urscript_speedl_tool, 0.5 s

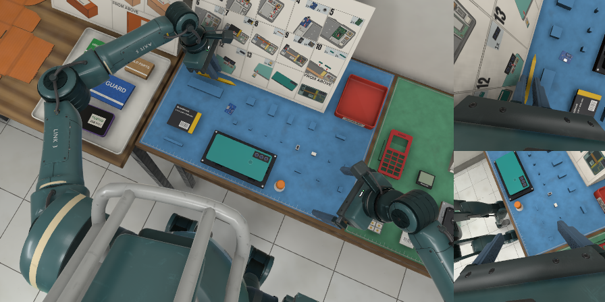R 228 828 152, -42 85 31, 59 -1 81, 110. L -42 914 504, 32 94 -12, -34 -1 -94, 14. Base. Camera 949, -1 96 29, 100 1 0

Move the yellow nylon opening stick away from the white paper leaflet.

speedl(in_tool([0.000, 0.000, 0.000, 0.00, 0.00, 0.00]), a=5) # right
rq_move(0) # right
speedl(in_tool([-0.023, 0.004, 0.028, 0.00, 0.00, 0.00]), a=5) # left
rq_move(221) # left
set_base([0.000, 0.000, 0.000])
